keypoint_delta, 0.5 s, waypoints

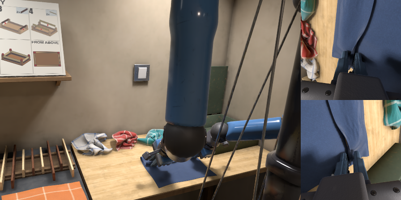R 221 524 1038, -30 74 60, -31 -67 68, 14. L 43 525 958, -30 74 59, 31 67 -68, 14. Base. Camera 549, 1 26 97, 100 -5 0

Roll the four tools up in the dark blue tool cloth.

R499462501519525463506514492 L501462501517525464503514493 B500500500
